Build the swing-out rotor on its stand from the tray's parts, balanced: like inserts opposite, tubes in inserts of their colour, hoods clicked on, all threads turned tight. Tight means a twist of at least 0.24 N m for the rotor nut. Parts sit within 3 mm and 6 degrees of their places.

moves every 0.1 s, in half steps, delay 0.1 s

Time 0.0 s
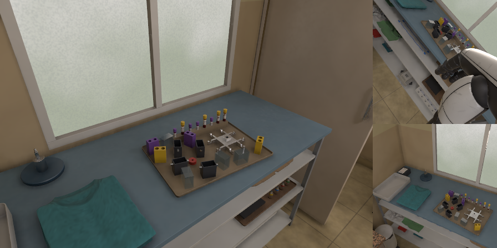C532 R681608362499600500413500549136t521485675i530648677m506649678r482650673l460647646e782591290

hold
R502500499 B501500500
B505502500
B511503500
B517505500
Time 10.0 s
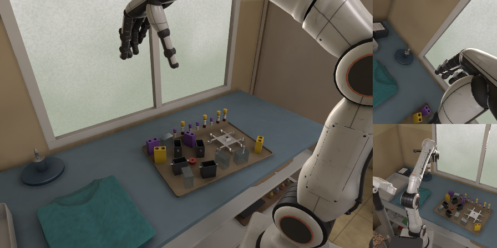C532 R478548410500600500413500550136t521485675i531648677m506649678r482634674l461642648e579532338

Rr503439428l509419444
Rr502476441l507456432
Rr501498474l502491458
Rl500502485
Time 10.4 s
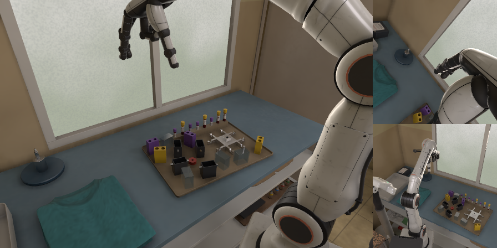C532 R478548410500600500413500550136t521484675i533648677m509649678r485557598l470554590e579532338

R500500500t500502501i500495501m500498500r500500496l500501495
R492508502499502502500t500507501i500489501m500492500
R480520506496504502500t500512502i501486501m500488500
R458540514492506505500t500514501i501489500m500488500
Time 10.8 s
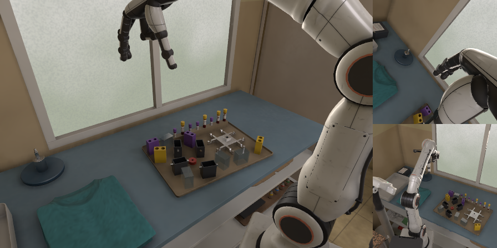C532 R477550410499600499414499551133t521488676i533640678m509644678r486557594l469555585e579532338

R440556521491508506500i500489500m500488500
R430566522490510508500i500489500m500488500
R425570522489512510500t500503498i500489500m500488500
R424570523488514511500t500508500i500489500m500488500
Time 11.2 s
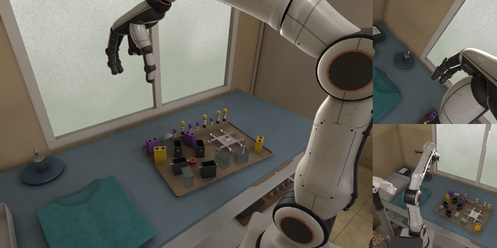C532 R463562414495600492417500556105t522500677i534625678m509628678r486557594l469555585e573532342

R424570523490512513500t500511500i500489500m500488500
R424572523490512513500t500512500i500491500m500488500
R425570522490512513500t500510500i500495500m500495500
R424570523492514514500t500510500i500497500m500495500
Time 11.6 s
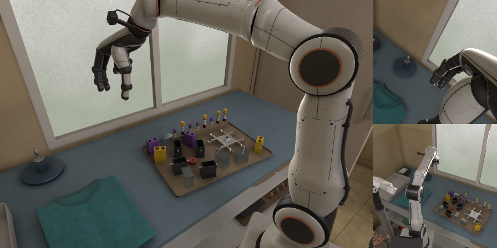C532 R446577419487598484423501563079t522513677i534612678m509613678r486557594l469555585e565533349

R424570523492514514500t500502500i500497500
R425572522492512514500t500511499i499493499m500492499r500501497l501500497
R425570522492512514500t500502500i500500499m500499500r501500500l501500500
R425568522492514514500t500506500i500499500m500498500l501500500
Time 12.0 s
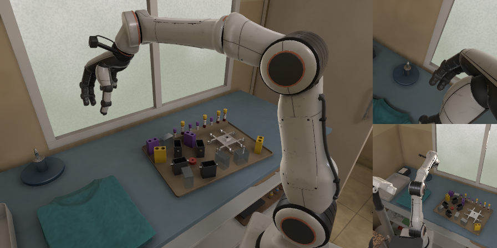C532 R427595424478595477429500570062t522523676i533606678m509607677r486557592l470556583e552537358

R425570522492514516500t500499500i501504500m500503500r500500502
R425572522492514516500
R428570521493514515500i500502500
R425570522493514515500
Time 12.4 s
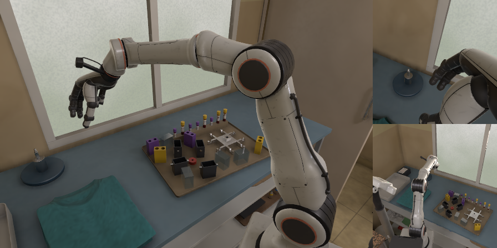C532 R410610429467591473436500577066t522523676i534610678m509610678r486557594l470555584e540543365

R425570522493514515500
R425570522492514516500
R425570522494514517500
R426570520495514516500
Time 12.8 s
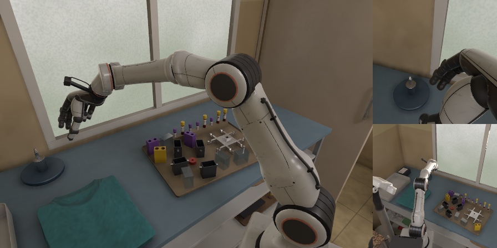C532 R394624433458586471442499582066t522523676i534611678m509610677r486557594l470555584e531550370

R426570520495514516500
R426570520495514516500
R425572522495514516500
R429572519495512516500
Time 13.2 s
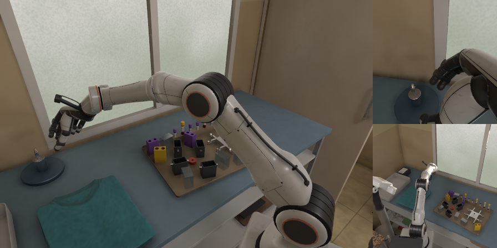C532 R375641438447580471451499587066t522523676i534611678m509610677r486557594l470555584e515567377

R437572517495512516500
R457556513497510512500
R477536507
R491514504
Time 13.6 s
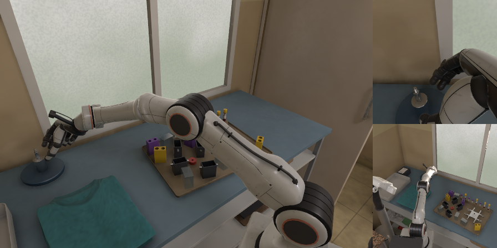C532 R365653440440575471455499589066t522523676i534611678m509610677r486557594l470555584e508578380

R499504502
R503498499501502503500
R503498499
hold
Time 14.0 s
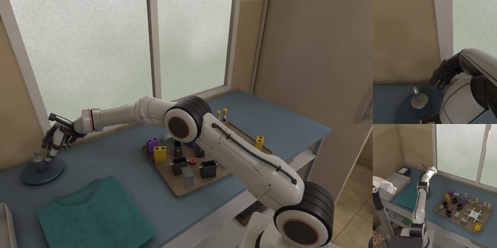C532 R364654441439574472456497590066t522523676i534611678m509610677r486557594l470555584e507580380

hold
hold
R503496499
R504496500
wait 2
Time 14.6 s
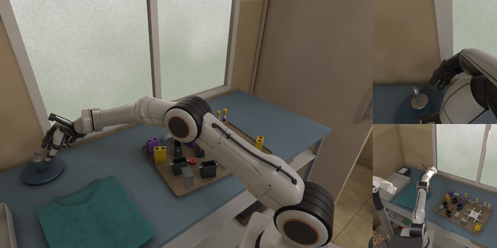C532 R364654441439574473456497590066t522523676i534611678m509610677r486557594l470555584e507580380

R503496499
hold
R501500498t500504500i500496500m500496500
R498508496t500507500i500497500m500497500r500500499
R491518492t500502500i500499500m500499500r500499500
R484526488t500504500i500498500m500498500r500500499
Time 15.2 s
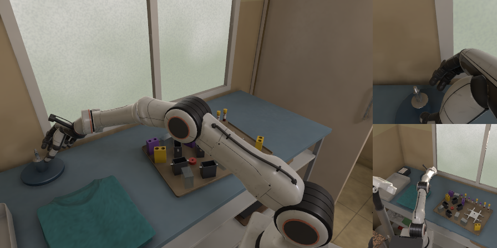C532 R363656440439574472456498590059t522527676i534608678m509607677r486557593l470555584e506582380

R480532487t500512498i499493499m500493499r500501497l500501497
R477534488t500501500i500499500m501500500r500501500l500500501
R479530489t500496500i500501500m500501500r500500501l500500501
R484518492m500504501
